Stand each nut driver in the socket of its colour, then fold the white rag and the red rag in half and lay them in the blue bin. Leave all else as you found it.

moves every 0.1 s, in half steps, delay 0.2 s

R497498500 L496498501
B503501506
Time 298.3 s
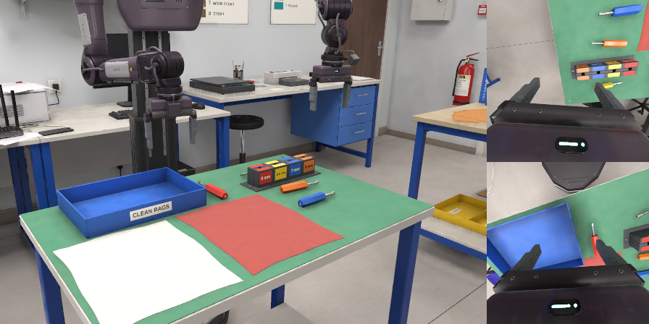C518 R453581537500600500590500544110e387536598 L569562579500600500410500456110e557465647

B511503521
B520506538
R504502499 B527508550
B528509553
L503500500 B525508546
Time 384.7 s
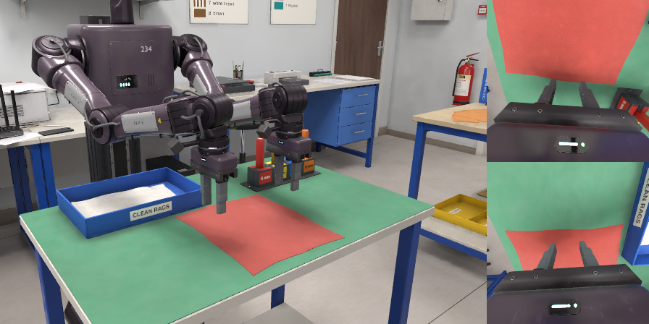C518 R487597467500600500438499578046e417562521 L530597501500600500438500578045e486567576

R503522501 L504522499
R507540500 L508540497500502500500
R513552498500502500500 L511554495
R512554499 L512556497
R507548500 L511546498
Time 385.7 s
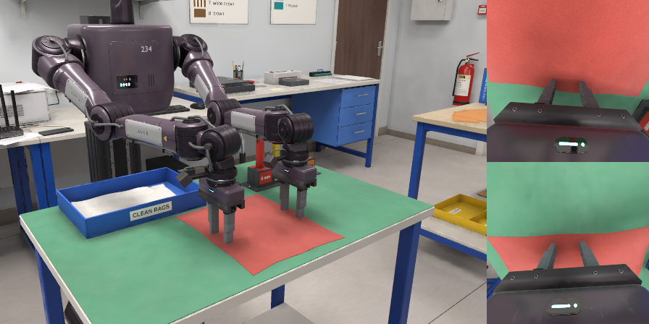C518 R491615466500600500439500579046e418560521 L534615499500600500438500579045e487566577

R495506503500500500490 L497506502500500500490
R493506505 L496504505
R493506505500500500490 L495504506500500500490
R492506506
R493506507 L496504505501500502490
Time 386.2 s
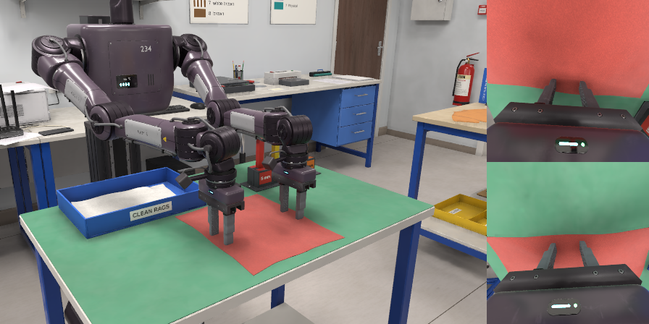C518 R491615466500600500439500579045e418560521 L534615499500600500439501579045e487567577

R495506503500500500490 L496506505501500502490
R495506503500500500490 L495504503500500500490
R495506503500500500490 L495504506500500500490
R493506505500500500490 L495504506500500500490
R495506503500500500491 L496506505501500502492
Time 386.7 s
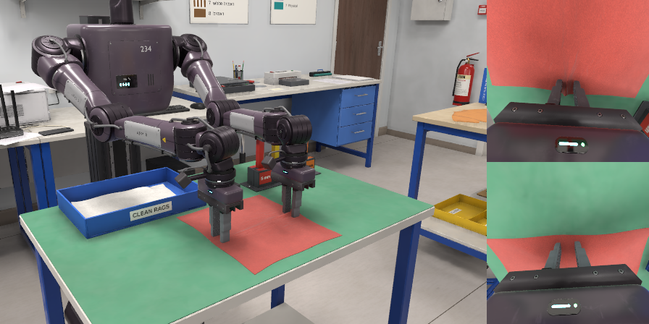C518 R491615466500600500439500579020e418561521 L533615499500600500439500579017e487568578

R495506503500500500492 L496504505501500502494
R497506502500500500495
hold
hold
hold
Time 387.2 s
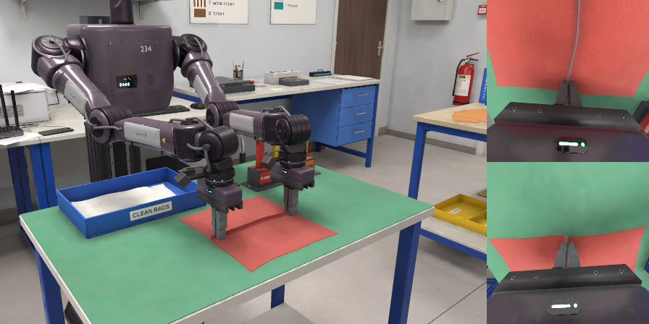C518 R490615467500600500439500579002e417562522 L533615500500600499439500579003e486568578

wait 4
R497504502
R497498502e502486496 L495496503e502486496
R497486502e502474496 L495484503e502474496
R497470502e502460496 L498470504e502462496
R495456503e502454496 L498456504e502454496
R493448505e502450496 L497448502e504450495
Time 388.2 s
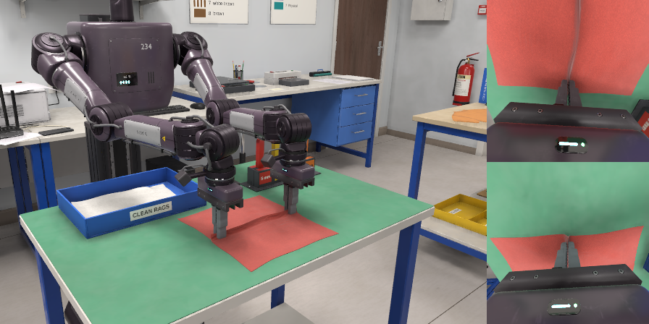C518 R491612467500600500439500579002e417558522 L533612500499600500439500579003e486565578

R494448502e505448497 L497448502e504450495
R496456501e505448497 L498454501e504450495
R497460502e504448495 L498460501e504452495
R497460502e504450495 L497460502e504452495
R497456502e505448497 L497456502e504452495
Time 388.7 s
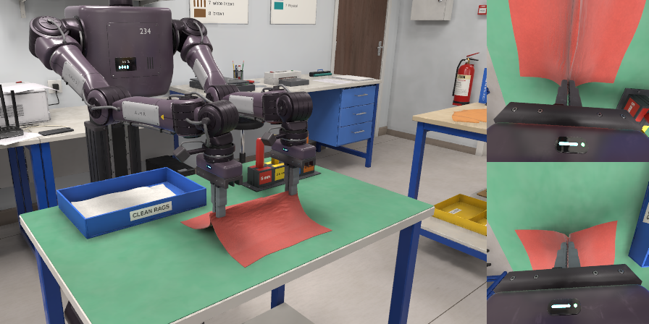C518 R490599467500600500439500579002e417547522 L533599500500600500439500579003e486553578

R498460504e505448497 L498458504e505452497
R497458502e504448495 L498458504e504452495
R497460502e504450495 L498462504e504452495
R497458502e504450495 L497460502e504452495
R495462503e504450495 L498460501e504452495
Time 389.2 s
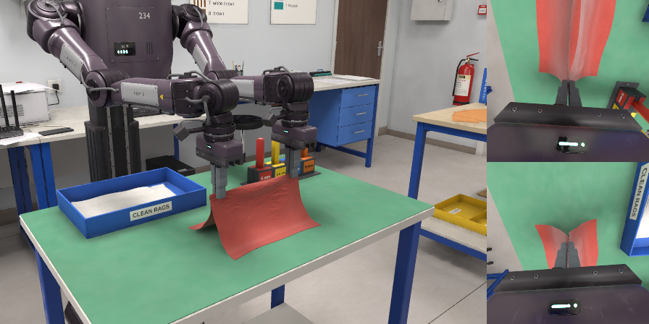C518 R490588467500600500439500579002e417536522 L533588500500600500439500579003e486542578

R495460503e504450495 L498458501e504452495
R495460503e504450495 L497460502e504452495
R497458502e504448495 L497460502e504452495
R497458502e507448495 L498460504e504452495
R497460502e505448497 L498460504e504452495
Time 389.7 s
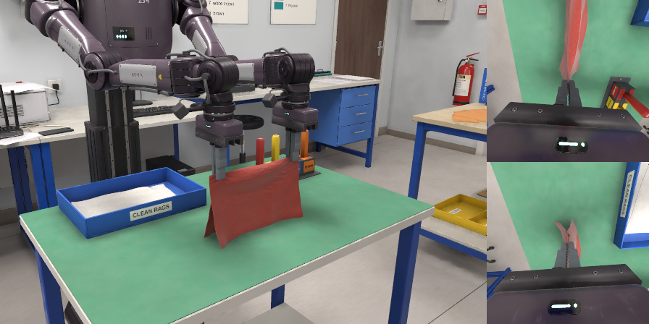C518 R490577467500600500439500579002e417526522 L533577500500600500439500579003e486531578

R497458502e504448495 L498458504e504450495
R495458503e504448495 L497458502e504450495
R495464503e504448495 L497462502e504450495
R495474503e504450495 L497474502e505454497
R497486502e505464494 L497486502e504468495
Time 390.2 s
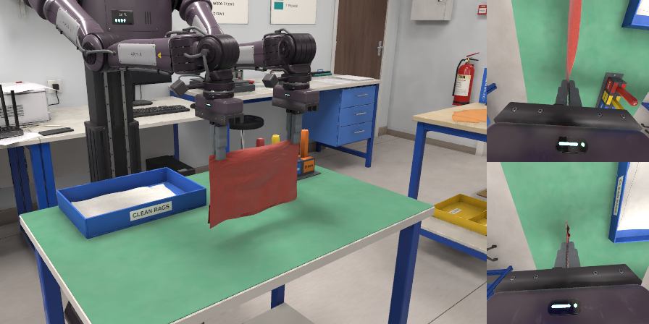C518 R490566467500600500439500579002e417515522 L533566500500600500439500579003e486520578

R497494502
hold
hold
hold
R495496503
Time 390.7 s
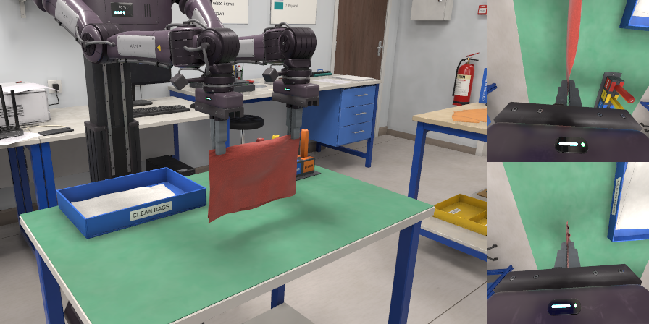C518 R490565467500600500439500579002e417512522 L533565500500600500439500579003e486518578

hold
hold
hold
hold
hold
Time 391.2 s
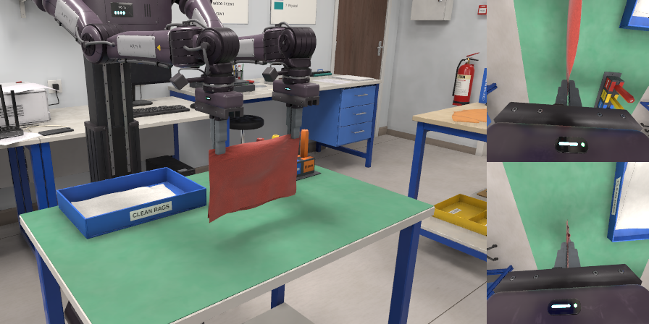C518 R490565467500600500439500579002e417512522 L533565500500600500439500579003e486518578

hold
hold
hold
R478500503498500497500 L481500504498500497500
R457504505494500495500 L460504506494500495500
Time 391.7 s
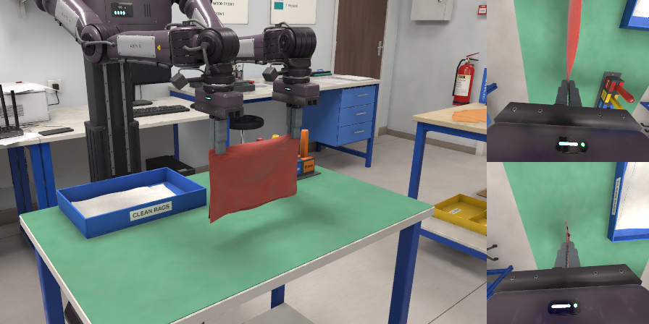C518 R490565467500600500439500579002e417512522 L533565500500600500439500579003e486518578

R432510508490500492500 L435508508490500492500
R414512508489500491500 L416510509488500489500
R402514509488500489500 L403514511487500487500
R399516509485500489500 L400516510485500489500
R399516509485500489500 L400518510485500489500
